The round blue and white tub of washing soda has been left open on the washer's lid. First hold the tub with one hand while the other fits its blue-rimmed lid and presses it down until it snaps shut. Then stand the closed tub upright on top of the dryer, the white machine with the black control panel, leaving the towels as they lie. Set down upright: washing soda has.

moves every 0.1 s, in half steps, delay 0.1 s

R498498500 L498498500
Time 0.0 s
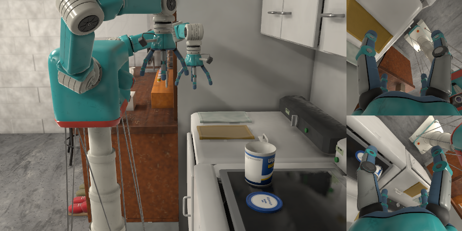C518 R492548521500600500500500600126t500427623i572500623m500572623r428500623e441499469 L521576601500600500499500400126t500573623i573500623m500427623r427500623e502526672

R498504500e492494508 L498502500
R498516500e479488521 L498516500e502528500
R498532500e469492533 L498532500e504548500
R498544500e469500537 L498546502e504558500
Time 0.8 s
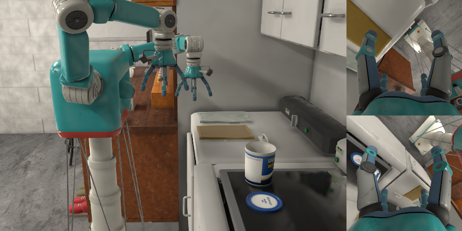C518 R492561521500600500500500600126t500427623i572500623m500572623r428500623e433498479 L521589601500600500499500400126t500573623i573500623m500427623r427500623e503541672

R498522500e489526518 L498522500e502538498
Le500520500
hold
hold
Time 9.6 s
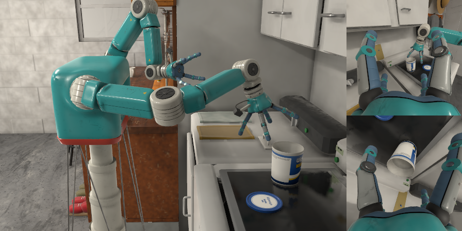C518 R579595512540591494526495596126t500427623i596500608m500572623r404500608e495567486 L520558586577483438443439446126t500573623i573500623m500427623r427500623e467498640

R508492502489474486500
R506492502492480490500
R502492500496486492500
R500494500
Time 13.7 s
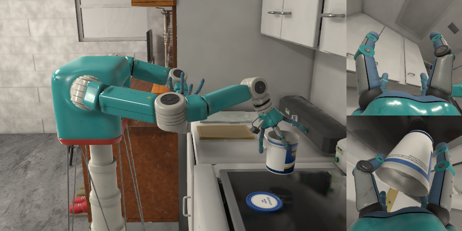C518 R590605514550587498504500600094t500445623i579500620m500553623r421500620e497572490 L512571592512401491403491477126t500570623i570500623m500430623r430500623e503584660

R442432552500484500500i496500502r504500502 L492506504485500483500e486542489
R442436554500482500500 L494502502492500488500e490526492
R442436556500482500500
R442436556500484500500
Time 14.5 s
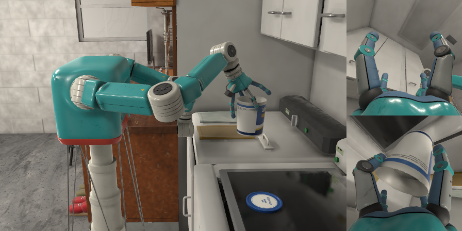C518 R567579537549586510480500598094t500445623i575500622m500553623r425500622e494563484 L511573593500400500402500478126t500570623i570500623m500430623r430500623e500593658

R444436554500484502500
R442436556500484500500
R442438554500482500500
R440436554502482500500
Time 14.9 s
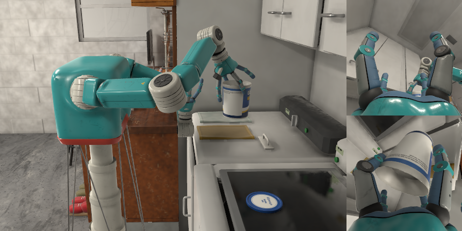C518 R555567549547587516468500595094t500445623i575500622m500553623r425500622e495557487 L511573593500400500402500478126t500570623i570500623m500430623r430500623e500593658

R442436554502484500500
R442438554500484500500
R442438554500482500500e501450526
R442436554500482500500e497444524
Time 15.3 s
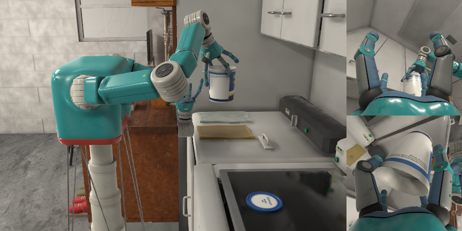C518 R543555560545587522456500590094t500445623i575500622m500553623r425500622e496550492 L511573593500400500403500478126t500570623i570500623m500430623r430500623e500593658

R442436554500484500500e497448528
R444438554500484500500e493442530
R444438554500482500500e491442532
R442442554500484500500e493452538
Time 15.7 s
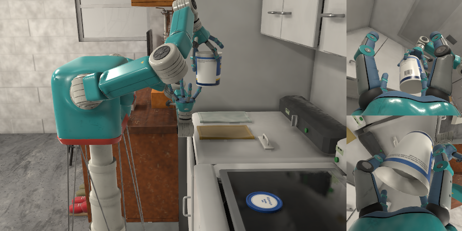C518 R532542572542587527445500583094t500445623i575500622m500553623r425500622e496537498 L511573593500400500403500478126t500570623i570500623m500430623r430500623e500593658

R436454558500488500500e498462544
R432472565500490500500e489456536
R430494565e489462532
R438520554e499484528
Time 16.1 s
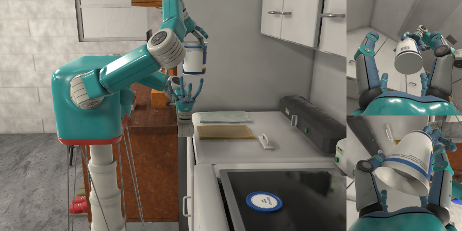C518 R518535586539587531438500578094t500445623i575500622m500553623r425500622e494527506 L511573593500400500403500478126t500570623i570500623m500430623r430500623e500593658

R457546538
R479554517
R490546504
R494532500
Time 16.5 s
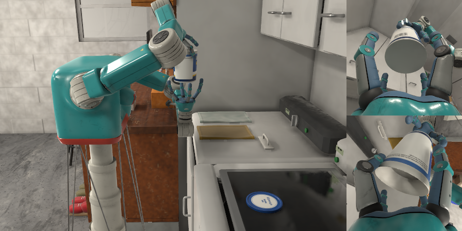C518 R511545593539587531438500578094t500445623i575500622m500553623r425500622e495528510 L511573593500400500403500478126t500570623i570500623m500430623r430500623e500593658

R494524500
R496514500
R498504498
hold
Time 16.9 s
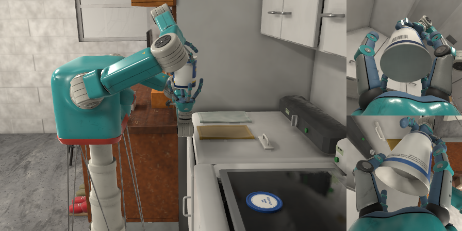C518 R511551593539587531438500578094t500445623i575500622m500553623r425500622e496531509 L511573593500400500402500478126t500570623i570500623m500430623r430500623e500593658

hold
hold
hold
L494498498t500496500i497500500m500503500r503500500
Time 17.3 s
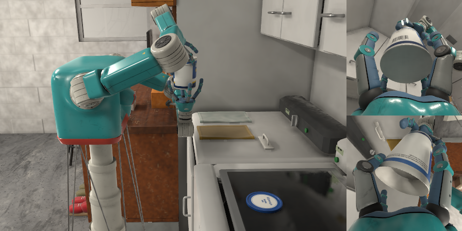C518 R511551593539587531438500578094t500445623i575500622m500553623r425500622e496531509 L511573593500400500402500478126t500570623i570500623m500430623r430500623e500593658

L490498496t500487500i488500500m500512500r512500500e496514502
Li488500500m500512500r512500500
Lt500491500i489500500m500511500r511500500
Lt500495500i489500500m500511500r511500500
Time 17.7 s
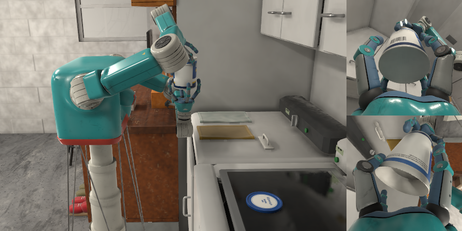C518 R511551593539587531438500578094t500445623i575500622m500553623r425500622e496531509 L510573593500400500402500478104t500558623i559500623m500441623r441500623e499595658

Lt500496500i489500500m500511500r511500500
Lt500495500i489500500m500511500r511500500
Lt500494500i501500500m500498500r499500500
R496494500500500500500 L496496500t500492500
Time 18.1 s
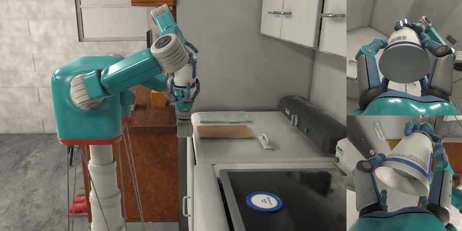C518 R511551593539587531438500578094t500445623i575500622m500553623r425500622e496531509 L510573593500400500402500478091t500553623i551500623m500449623r448500623e499595658

Lt500498500i490500500m500510500r510500500
Lt500487499i470500495m500532495r529500496
Lt500475496i455500487m500548486r544500488
Lt500471494i453499484m500549484r547500486
